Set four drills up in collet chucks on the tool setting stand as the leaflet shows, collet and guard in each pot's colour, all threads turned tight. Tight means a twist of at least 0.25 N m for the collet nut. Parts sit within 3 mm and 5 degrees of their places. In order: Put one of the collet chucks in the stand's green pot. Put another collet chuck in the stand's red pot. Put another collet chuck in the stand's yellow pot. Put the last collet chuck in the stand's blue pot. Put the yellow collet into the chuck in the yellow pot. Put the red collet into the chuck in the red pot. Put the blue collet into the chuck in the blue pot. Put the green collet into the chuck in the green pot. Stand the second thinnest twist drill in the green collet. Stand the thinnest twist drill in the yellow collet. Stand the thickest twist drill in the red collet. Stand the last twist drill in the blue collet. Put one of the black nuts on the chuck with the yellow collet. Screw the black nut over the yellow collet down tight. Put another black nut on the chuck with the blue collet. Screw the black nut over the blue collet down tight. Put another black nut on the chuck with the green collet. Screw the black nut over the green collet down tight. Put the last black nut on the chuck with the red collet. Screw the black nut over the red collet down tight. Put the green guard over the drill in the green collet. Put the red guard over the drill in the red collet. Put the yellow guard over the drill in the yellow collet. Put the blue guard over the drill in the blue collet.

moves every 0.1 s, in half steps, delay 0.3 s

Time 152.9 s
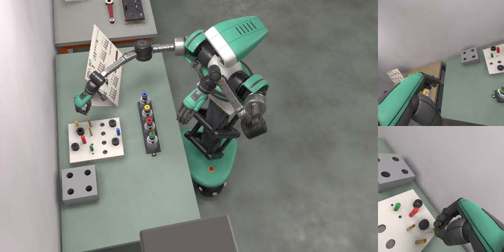C558 R391901513500600500417500444000t515541624i524553625m506555626r490541561l478540555e460866596 L520822469499600501574500567096t515512623i521394624m504394625r487393622l472396602e594834460

R598498532501482497500
R597502530501480497500
R597502530501480497500
R598504532501482497500
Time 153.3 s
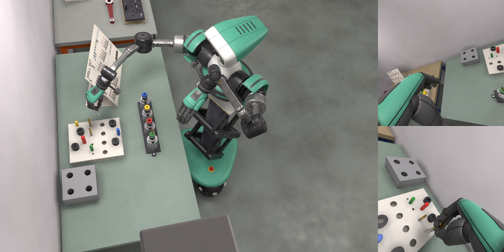C558 R407898519499600500424499435000t515541624i524553625m506555626r490541561l478540555e460868612 L520822469499600500574501567096t515512623i521394624m504394625r487393622l472396602e594834460

R600504531501482497500
R600504531501480497500
R598504532501480497500
R598504532501482497500
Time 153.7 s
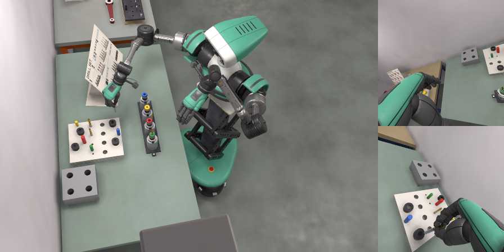C558 R428899526499600500433499425000t515541624i524553625m506555626r490541561l478540555e462868627 L520822469499600501574500567096t515512623i521394624m504394625r487393622l472396602e594834460

R596506531502482499500
R589504528502482499500
R580504524501484497500
R561504518501488497500
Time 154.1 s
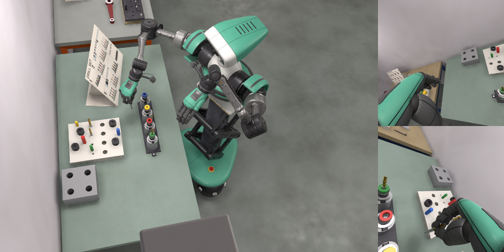C558 R450900533499600500445499417000t515541624i524553625m506555626r490541561l478540555e466867638 L520822469499600501574500567096t515512623i521394624m504394625r487393622l472396602e594834460

R542502513501492497500
R520500507
R505500502
hold
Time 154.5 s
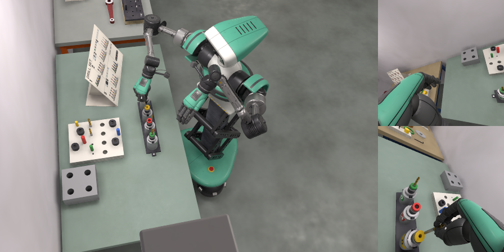C558 R467901539499600500454500411000t515541624i524553625m506555626r490541561l478540555e470866645 L520822469499600500574501567096t515512623i521394624m504394625r487393622l472396602e594834460

hold
hold
R496498500
R491498500
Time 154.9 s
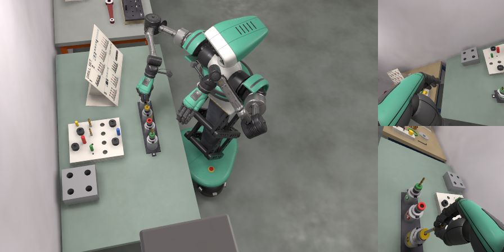C558 R469901539500600500456500410000t515541624i524553625m506555626r490541561l478540555e470866645 L520822469499600500574501567096t515512623i521394624m504394625r487393622l472396602e594834460

R493498499
hold
hold
hold
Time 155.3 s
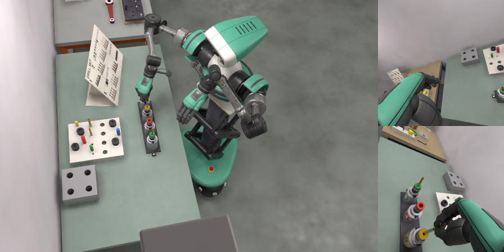C558 R468901539500600500456500410000t515541624i524553625m506555626r490541561l478540555e470866645 L520822469499600500574501567096t515512623i521394624m504394625r487393622l472396602e594834460

hold
R501504502
R501510502
R501512502
R499510503
R499508503
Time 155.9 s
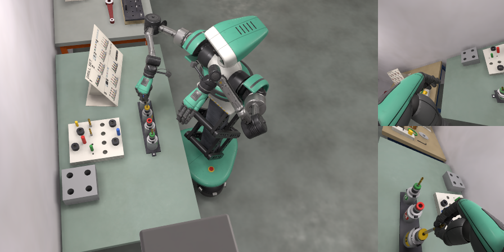C558 R468901539500600500456500410000t515541624i524553625m506555626r490541561l478540555e470866646 L520822469499600500574501567096t515512623i521394624m504394625r487393622l472396602e594834460

R500508500
R502508499
R500508500
R500504500
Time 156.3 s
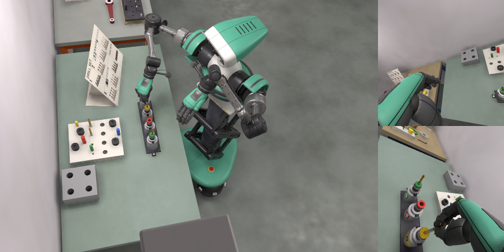C558 R468904540500600500456500410000t515541624i524553625m506555626r490541561l478540555e471866646 L520822469499600500574501567096t515512623i521394624m504394625r487393622l472396602e594834460

hold
hold
R501506502
R502512503
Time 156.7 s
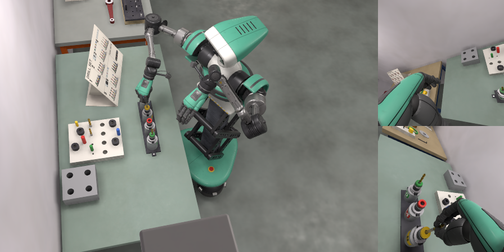C558 R468905540500600500456500410000t515541624i524553625m506555626r490541561l478540555e471867646 L520822469499600500574501567096t515512623i521394624m504394625r487393622l472396602e594834460

R502518503
R503524501
R502526499
R500524500
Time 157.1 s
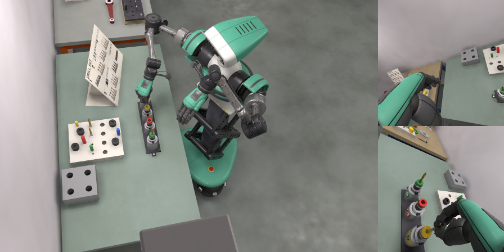C558 R468907540500600500456500410000t515541624i524553625m506555626r490541561l478540555e471867647 L520822469499600500574501567096t515512623i521394624m504394625r487393622l472396602e594834460

R498520501
R500514500
R500508500
hold
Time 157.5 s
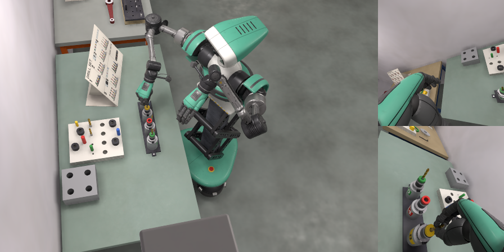C558 R469913540500600500456501410000t515541624i524553625m506555626r490541561l478540555e472868647 L520822469499600500574501567096t515512623i521394624m504394625r487393622l472396602e594834460

hold
hold
Rt500501499i500501500m500501499r500500501l501500501
Rt500495500i500506500m500505500r500500502l500500502
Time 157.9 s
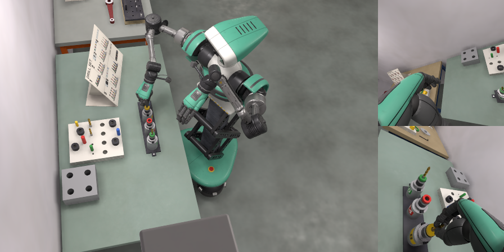C558 R469914540500600500456500410000t515541624i524553625m506555625r490541561l478540555e472868647 L520822469499600500574501567096t515512623i521394624m504394625r487393622l472396602e594834460

Rt500491500i500509500m500508500l500500503
Rt500490500i501509500r500500502
Rt500494500i500506500r500500502
Ri500502500r500500502l501500501
hold
R500494500r500499501l501500501
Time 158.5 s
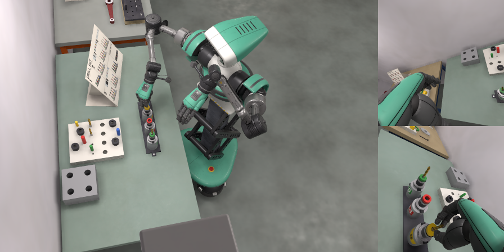C558 R468914540500600500456500410013t515533624i524561625m506562625r490541563l478540557e472868647 L520822469499600500574501567096t515512623i521394624m504394625r487393622l472396602e594834460

R500476500r500499501l500499501
R500458500
R495456498r500500501
R484464495500504500500t500497500i500503500m500503500
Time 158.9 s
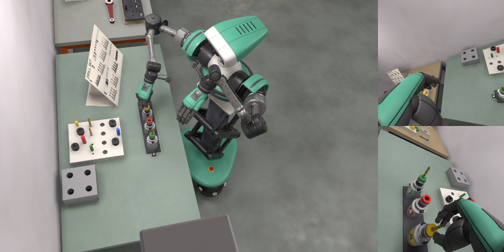C558 R468913540500600500456501410018t515531624i524563625m506563625r490541565l479540559e472868647 L520822469499600500574501567096t515512623i521394624m504394625r487393622l472396602e594834460

R457478490500508500500
R430494482500514500500
R408510476500516500500e482504469
R398518475501518502500
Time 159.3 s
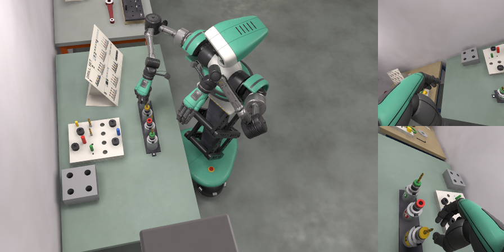C558 R466905539500600500454500411020t515529624i524564625m506564625r490540566l478539559e471867646 L520822469499600500574501567096t515512623i521394624m504394625r487393622l472396602e594834460

R397520473499520503500
R398524475499520503500
R398526475498520501500
R398528475498520501500
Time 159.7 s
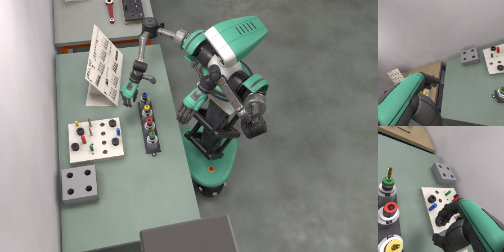C558 R446907534500600501443501418023t515528624i524566625m506566625r490541566l478539559e467868640 L520822469499600500574501567096t515512623i521394624m504394625r487393622l472396602e594834460

R398528475499520503500
R397528473499520503500
R397526473499520503500
R398526475499518503500
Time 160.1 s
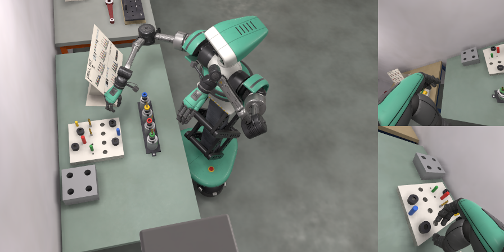C558 R423912528501600500432501427024t515528624i524566625m506566625r490541566l478539559e463871630 L520822469499600500574501567096t515512623i521394624m504394625r487393622l472396602e594834460

R407524477499518503500
R415522479499516503500
R434516484500512504500
R455510489500510504500
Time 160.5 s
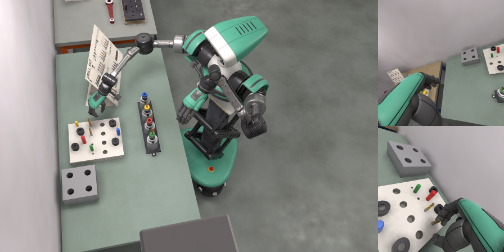C558 R401918522501600500422501437024t515528624i524566625m506566625r490541566l478539559e461874615 L520822469499600500574501568096t515512623i521394624m504394625r487393622l472396602e594834460

R478504494
R493500499
hold
R500500500500500500500
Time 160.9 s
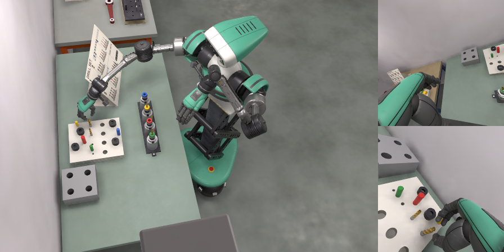C558 R389922519500600500417500444024t515528624i524566625m506566625r490541566l478539559e460875601 L520822469499600500574501567096t515512623i521394624m504394625r487393622l472396602e594834460

hold
hold
R498512501
R498528501
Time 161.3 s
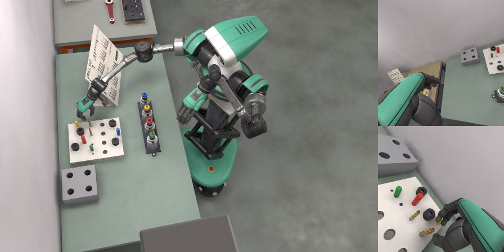C558 R388922519500600500417500444024t515528624i524566625m506566625r490541566l478539559e461875600 L520822469499600500574501567096t515512623i521394624m504394625r487393622l472396602e594834460

R500536500
R500534500
R500530500
R500522500
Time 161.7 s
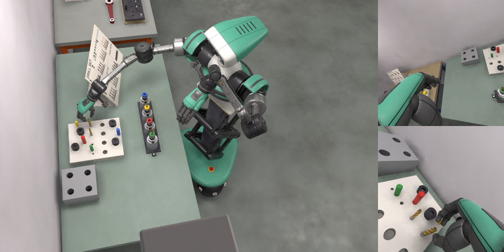C558 R388926519500600500417500444024t515528624i524566625m506566625r490541566l478539559e461876600 L520822469499600500574501567096t515512623i521394624m504394625r487393622l472396602e594834460

R501512502
hold
hold
Rt500503500i500498500m500497500
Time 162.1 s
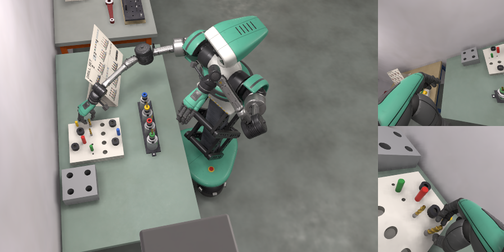C558 R388932519500600500417500444024t515528624i524566625m506566625r490541566l478539559e461878599 L520822469499600500574501567096t515512623i521394624m504394625r487393622l472396602e594834460

Rt500505500i500496500m500495500
hold
Rt500504500i500496500m500495500
Rt500504500i500496500m500495500
Ri500496500m500495500
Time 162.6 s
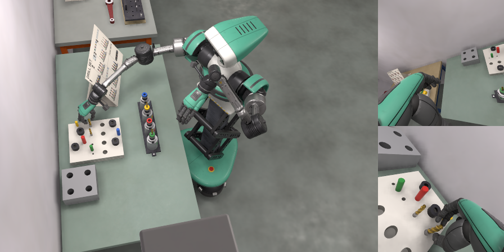C558 R388932519500600500417500444019t515530624i524564625m506563625r490541566l478539559e461879599 L520822469499600500574501567096t515512623i521394624m504394625r487393622l472396602e594834460

Rt500504500i500496500m500495500
Rt500499500i500499500m500495500
Ri500501500m500495500
Rt501504499i499498499m500499499
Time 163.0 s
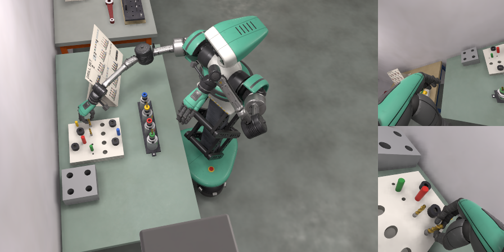C558 R388932519500600500417500444009t515534624i524559625m506557625r490541566l478539559e461879599 L520822469499600500574501567096t515512623i521394624m504394625r487393622l472396602e594834460

Rt501509498i499496499r500500497l501501498
Rt501506499i499497500m500500499
Rt500504499i499497499m500499499r500500497l501500497
Ri499496499m500498499r500500497l500500498
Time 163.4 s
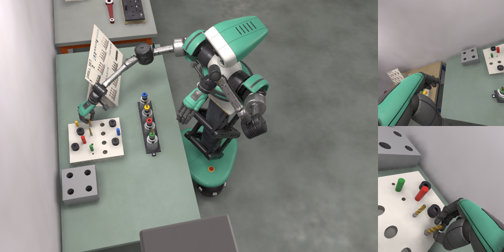C558 R388932519500600500417500444008t515533624i524559625m506553626r490541566l478539559e461879599 L520822469499600500574501567096t515512623i521394624m504394625r487393622l472396602e594834460

Rl500500498
Rr500501498l500501498
hold
R500498500
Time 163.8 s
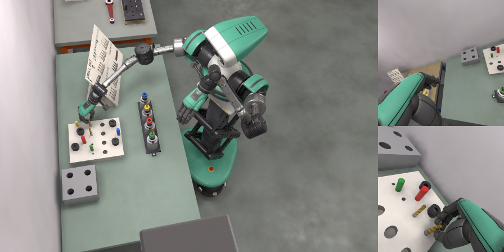C558 R388932519500600500417500444006t515535624i524559626m506553625r490540562l479540556e461879599 L520822469499600500574501567096t515512623i521394624m504394625r487393622l472396602e594834460

R500482500
R502466499
R500456500
R504456500t501506499i500495499r500500499
R522454499t501506498i499495498l500500499
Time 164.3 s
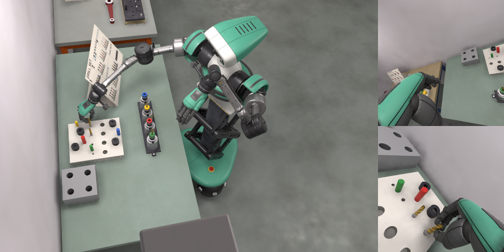C558 R388929519500600500417500444006t515535624i524559626m506553625r490541561l478540555e461878599 L520822469499600500574501567096t515512623i521394624m504394625r487393622l472396602e594834460

R546456500t501507498i499494498r500501498
R569456500t501507498m500498500l500500499
R589456498
R599460497
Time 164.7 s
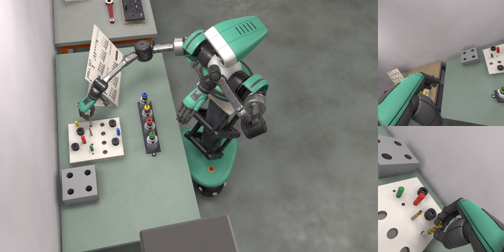C558 R391920519500600500417500444006t515536624i524558626m506553625r490541560l478540554e460875602 L520822469499600500574501567096t515512623i521394624m504394625r487393622l472396602e594834460

R602462498
R602466498
R602468498
R602468498
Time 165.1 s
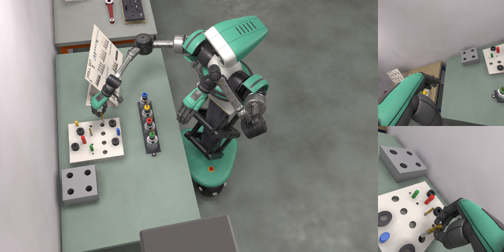C558 R411911518499600500417499444005t515536624i524558626m506552625r490542559l478540553e460873612 L520822469499600500574501567096t515512623i521394624m504394625r487393622l472396602e594834460

R602466498
R602466498
R604468497
R604470497
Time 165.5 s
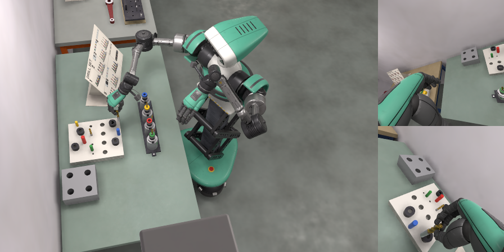C558 R433904518499600500417499444005t515536624i524558626m506552625r490542559l478540553e460871617 L520822469499600501574500567096t515512623i521394624m504394625r487393622l472396602e594834460

R601472496e496484477
R595478497
R586482498
R565492498
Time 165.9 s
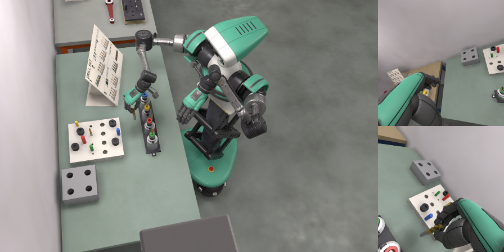C558 R455898518499600500417499444005t515536624i524558626m506552625r490542559l478540553e460869615 L520822469499600500574501567096t515512623i521394624m504394625r487393622l472396602e594834460

R545500498
R522504499
hold
hold
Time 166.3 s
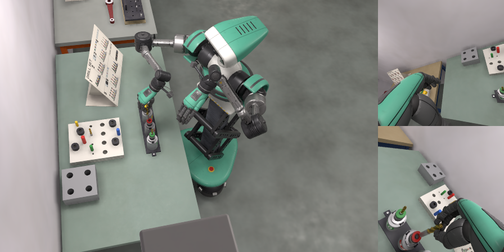C558 R471895518499600500417500444005t515536624i524558626m506552625r490542559l478540553e460867610 L520822469499600500574501567096t515512623i521394624m504394625r487393622l472396602e594834460

hold
hold
R501504497
R498508497
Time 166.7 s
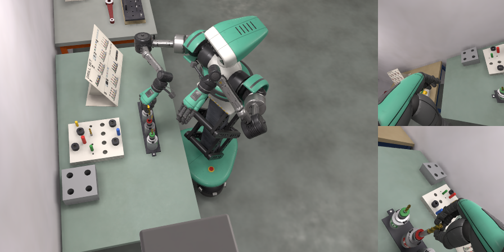C558 R473896518500600500417500444005t515536624i524558626m506552625r490542559l478540553e459867608 L520822469499600500574501567096t515512623i521394624m504394625r487393622l472396602e594834460

R498510497
R499508498498500501500
R500506500
R500506500
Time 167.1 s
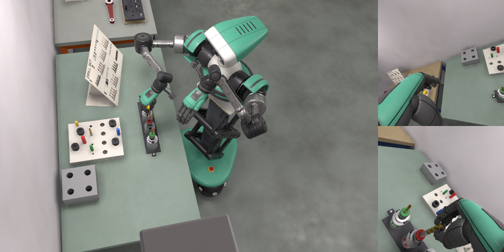C558 R473897517500600501417500444005t515536624i524558626m506552625r490542559l478540553e459867608 L520822469499600500574501567096t515512623i521394624m504394625r487393622l472396602e594834460

R500508500
R501508502
R501504502
hold
